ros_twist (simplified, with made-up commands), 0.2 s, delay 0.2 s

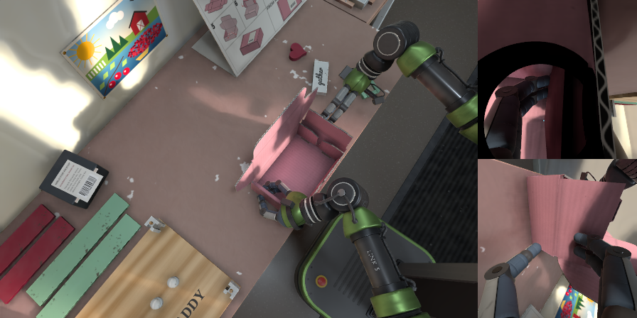R 493 -166 94, 11 87 -48, -16 49 86, 50, tips 0 -34 145, 12 33 146, -12 33 147. L 507 96 25, 74 6 -67, -8 100 0, 3, tips 0 2 145, 12 -18 145, -12 -19 146. Base. Camera 440 243 826, 22 -23 -95, -79 -61 -3

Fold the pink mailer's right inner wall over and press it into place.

right_twist: {linear: {x: 0.002, y: 0.035, z: -0.016}, angular: {x: -0.74, y: -0.09, z: -0.20}}
right_gripper: {position: 0.050}
right_thumb: {thumb_x: 0.000, thumb_y: 0.000, thumb_z: 0.000}
right_index: {index_x: 0.000, index_y: 0.000, index_z: 0.000}
right_middle: {middle_x: 0.000, middle_y: 0.000, middle_z: 0.000}
left_twist: {linear: {x: 0.000, y: 0.000, z: 0.000}, angular: {x: 0.00, y: 0.00, z: 0.00}}
left_gripper: {position: 0.000}
left_thumb: {thumb_x: 0.000, thumb_y: 0.000, thumb_z: 0.000}
left_index: {index_x: 0.000, index_y: 0.000, index_z: 0.000}
left_middle: {middle_x: 0.000, middle_y: 0.000, middle_z: 0.000}
cmd_vel: {linear: {x: 0.000, y: 0.000}, angular: {z: 0.00}}
